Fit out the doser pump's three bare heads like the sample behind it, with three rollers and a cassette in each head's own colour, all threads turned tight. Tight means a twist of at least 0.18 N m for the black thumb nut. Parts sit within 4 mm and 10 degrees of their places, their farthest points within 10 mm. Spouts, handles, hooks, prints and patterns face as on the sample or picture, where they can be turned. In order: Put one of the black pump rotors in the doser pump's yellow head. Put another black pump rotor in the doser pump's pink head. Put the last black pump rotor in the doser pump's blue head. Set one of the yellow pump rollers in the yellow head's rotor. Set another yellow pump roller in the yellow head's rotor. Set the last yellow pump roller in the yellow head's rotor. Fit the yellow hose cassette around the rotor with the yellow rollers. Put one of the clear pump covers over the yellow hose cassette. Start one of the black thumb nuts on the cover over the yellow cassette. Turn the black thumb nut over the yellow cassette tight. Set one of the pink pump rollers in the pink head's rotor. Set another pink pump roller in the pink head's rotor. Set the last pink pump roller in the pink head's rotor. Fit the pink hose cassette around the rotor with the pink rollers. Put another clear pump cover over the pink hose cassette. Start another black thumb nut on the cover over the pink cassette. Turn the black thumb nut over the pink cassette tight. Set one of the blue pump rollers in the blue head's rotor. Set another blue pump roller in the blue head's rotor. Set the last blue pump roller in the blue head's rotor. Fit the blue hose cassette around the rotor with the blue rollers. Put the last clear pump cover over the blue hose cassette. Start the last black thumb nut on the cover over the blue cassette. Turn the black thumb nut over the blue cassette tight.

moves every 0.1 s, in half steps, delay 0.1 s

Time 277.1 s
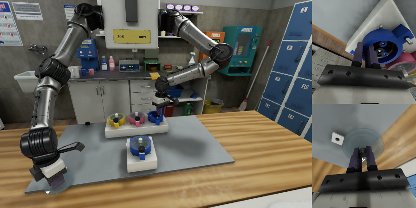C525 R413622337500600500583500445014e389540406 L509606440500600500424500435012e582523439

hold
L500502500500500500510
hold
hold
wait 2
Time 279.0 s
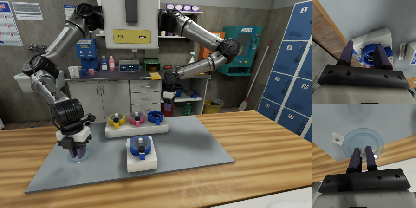C525 R432603357500600500600500504014e373538411 L523596438500600500473500404050e596516452

R541480544500460500500 L533494496500462500500
R541480544502460500500 L533494496500462500500
R541482544502460500500 L533496496500462500500
R541482544500460500500 L535496496500460500500
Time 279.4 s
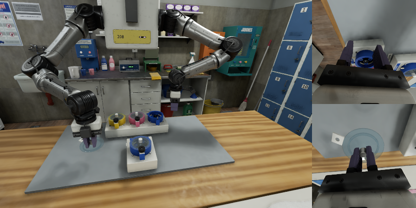C525 R439599365500600500596500529014e373538410 L529595438500600500497500400050e601514459

R540484546500460500500 L535496496500460500500
R541484544500460500500 L533496498500460500500
R541486544500462500500 L533496498500462500500
R541486544500460500500 L533498496500462500500
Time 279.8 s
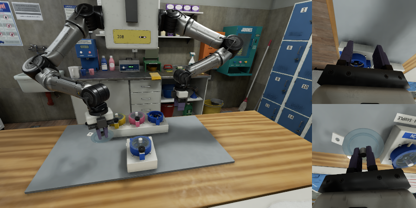C525 R449596376500600500582500558014e375538410 L537594437500600500529500404050e604512465

R540486546502460500500e516494489 L535498496500460500500
R541484544502460500500 L535496496500460500500
R541486542500462500500 L533496496500462500500
R542488546500460500500 L533498498500462500500
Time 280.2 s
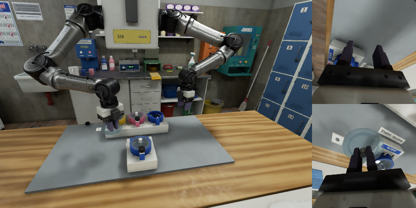C525 R456593384500600500564500577014e379537408 L544594436500600500552500415050e607510471

R540488546500460500500 L533498498500460500500
R541486544500460500500 L533498496500460498500
R541488544500460500500 L534498494500460500500
R541490544500460500500 L533498496500462500500
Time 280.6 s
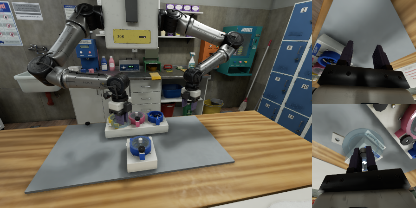C525 R466590394500600500536500593014e384538406 L551593435500600500577500436050e609508476

R542490546502460500500 L535498498500462500500
R540490546502462500500 L533498498500460500500
R541490544500462500500 L533498496500460500500
R541490544500460498500 L533498496500462500500e508484514
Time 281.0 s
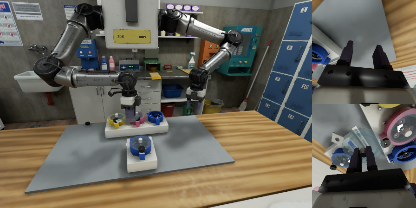C525 R473589403500600500512500599014e392538404 L557593435500600500590500457050e611505481

R541492544500460498500 L529498497500468500500
R541492544500460500500 L523500498500474500500
R540492546500460500500 L513502498500484500500
R540494546500460500500
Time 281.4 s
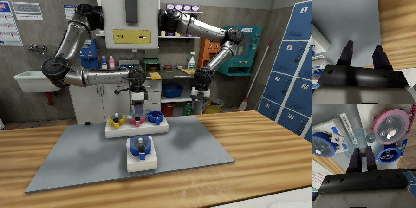C525 R482587412500600500483500599014e400538402 L562593434500600500597500474050e612503483

R540496546500460500500e550492493
R541496544500460500500
R541496544500460500500
R541500544500460500500
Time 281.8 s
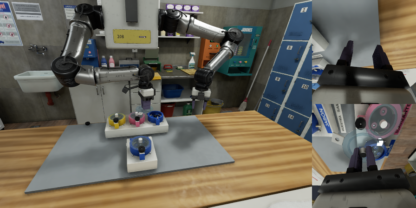C525 R491586423500600500452500588014e411537401 L562593434500600500597500475050e612503483

R540502546500462500500
R541504544500462500500
R539510544500462500500
R536518539500464500500
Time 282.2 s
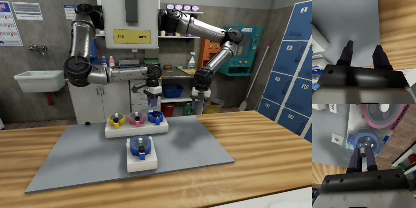C525 R498587431500600500432500573014e422537403 L562593434500600500597500475050e612503483

R527526529500474500500
R515532517500484500500
R507526507 L500500500
R500514502
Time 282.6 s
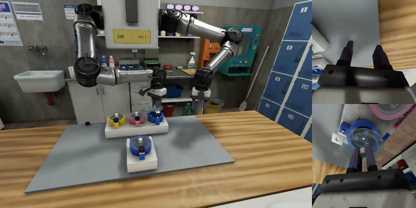C525 R502593435500600500423500564014e427538405 L562593434500600500597500475050e612503483

R500504500
hold
hold
R500506500
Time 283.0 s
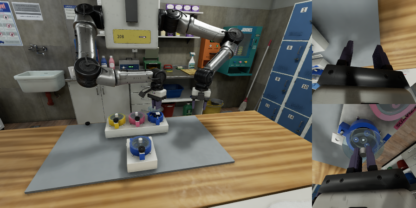C525 R502594435500600500423500564014e427538405 L562593434500600500597500475050e612503483

R500512500500502500500
R500516500500504500500
R500516500500504500500
R500514498
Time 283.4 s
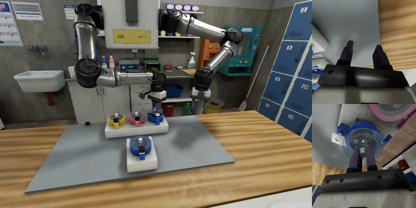C525 R502597435500600500424500565014e427540407 L562593434500600500597500475050e612503483

R500514500
R500516500
R500516500
R500518500
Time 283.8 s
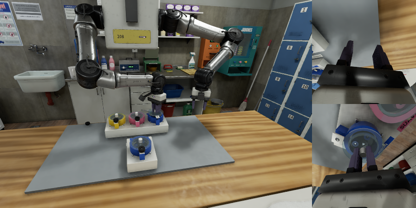C525 R502600435500600500424500565014e427541408 L562593434500600500597500475050e612503483

R500518500
R500512500
hold
hold
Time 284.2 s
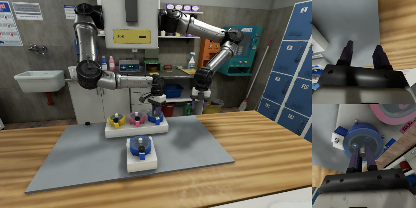C525 R503602435500600498425501566014e427541408 L562593434500600500597500475050e612503483

R500500500
R500494500
R500492500
hold
hold
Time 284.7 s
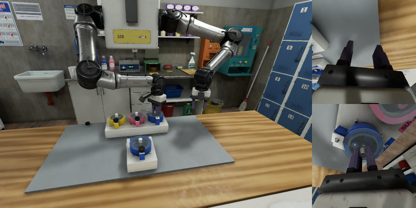C525 R503601435500600500424500565014e427541408 L562593434500600500597500475050e612503483

hold
R500500500500502500500
R502502500
R502504500500502500500
R502504500
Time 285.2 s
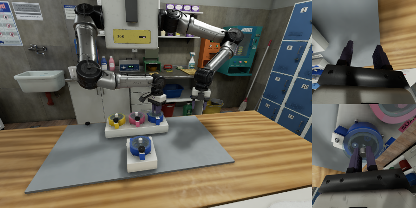C525 R503601435500600500425500566014e427541408 L562593434500600500597500475050e612503483

R502502502
hold
R500500502
R498500500
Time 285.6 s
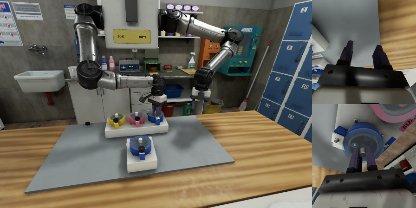C525 R503601435500600500425500566014e427542408 L562593434500600500597500475050e612503483

hold
R498500498
R500500498
R502502498
R502504500
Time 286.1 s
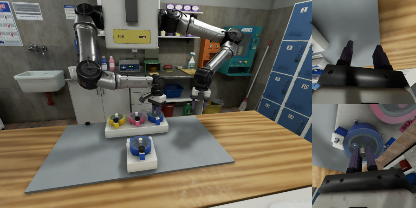C525 R503602435500600500425500566014e427542408 L562593434500600500597500475050e612503483

R500504502
hold
hold
hold
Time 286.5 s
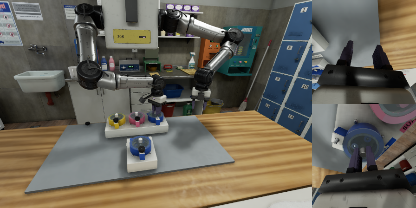C525 R503602435500600500425500566014e427542409 L562593434500600500597500475050e612503483

R500500500500500500510
R500502500500500500509
hold
R500500500
R500496500
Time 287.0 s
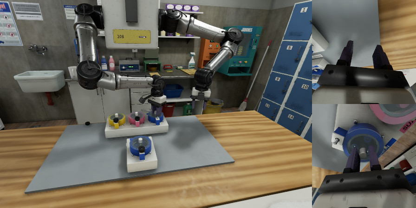C525 R503602435500600500425500566023e427542409 L562593434500600500597500475050e612503483

R498480500
R492462501
R474450499
R449452499500500500518
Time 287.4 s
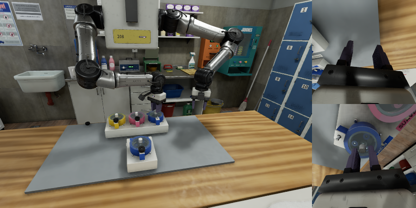C525 R499594435500600500425500566023e425540406 L563593434500600500597500475050e612503483

R421464498500498500500
R403476498
R394490501
R392500503502498500500
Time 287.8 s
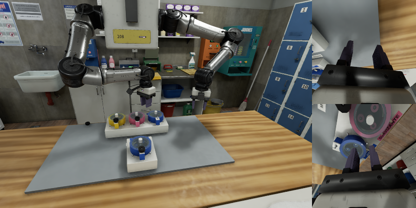C525 R482590435500600500425500566036e407537402 L562593434500600500597500475050e612503483

R390506500e397484495
R390510500500498500500e396480499
R392514499
R394518501500498502500
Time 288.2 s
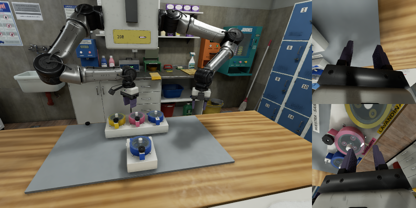C525 R459592435501600500424501565041e385534402 L562593434500600500597500475050e612503483

R392522501
R394524501500498500500
R394526499500498500500
R394528499
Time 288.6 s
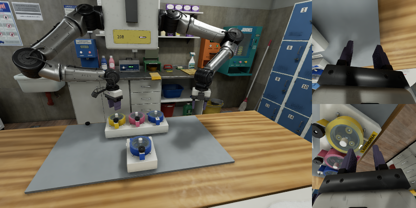C525 R437597435500600500423500564041e363528408 L562593434500600500597500475050e612503483

R396532499500498500500
R396534501
R398538500500498500500
R402544500e437462543
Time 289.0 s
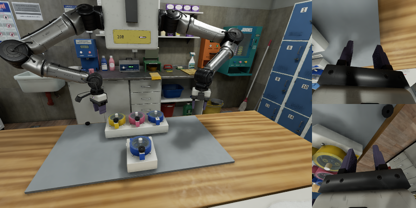C525 R413605435500600500422500563041e344521419 L562593434500600500597500475050e612503483

R411552500500498500500
R421558500500498500500
R447554500
R473544501
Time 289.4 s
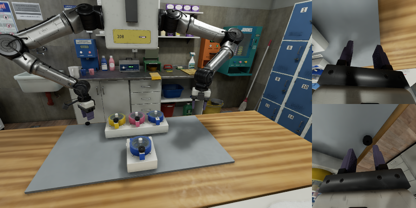C525 R400615435500600500421500562041e337517426 L562593434500600500597500475050e612503483

R494526499
hold
hold
hold
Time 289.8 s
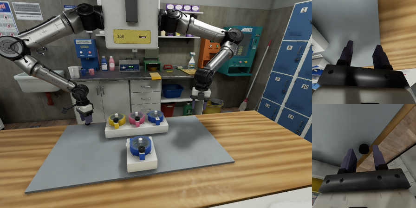C525 R399618435500600500421500562041e338518426 L562593434500600500597500475050e612503483

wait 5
R502508500
R504518503500498500500
R504526503
R500526502
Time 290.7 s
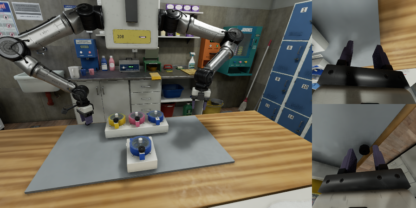C525 R399621435500600500421500561041e339521425 L562593434500600500597500475050e612503483

R498518500
hold
hold
R500500500500500500460
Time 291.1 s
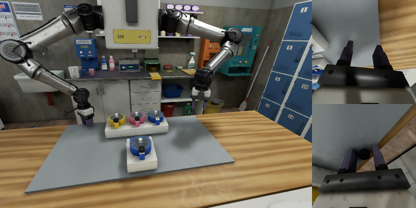C525 R399624435500600500421500561041e340522425 L562593434500600500597500475050e612503483

hold
hold
hold
hold
hold
